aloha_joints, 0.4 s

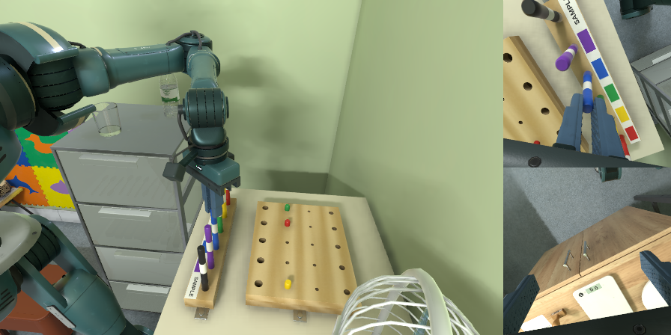R joints -7 118 34 124 128 -94 46, 306 -295 312, 0 0 -100, 0 100 0, 110. L joints 91 72 -96 130 -93 86 -55, 339 270 105, 0 0 -100, -92 40 -1, 11. Torso joints 394. Base. Camera 568 -106 483, -31 78 -54, 93 38 2
[1.589, 1.249, -1.675, 2.275, -1.624, 1.495, -0.951, 0.10, -0.119, 2.066, 0.596, 2.161, 2.228, -1.633, 0.794, 1.00, 0.394, 0.000, 0.000, 0.000]

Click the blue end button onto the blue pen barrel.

[1.565, 1.247, -1.688, 2.269, -1.651, 1.473, -0.954, 0.00, -0.125, 2.073, 0.598, 2.157, 2.231, -1.630, 0.793, 1.00, 0.393, 0.000, 0.000, 0.000]
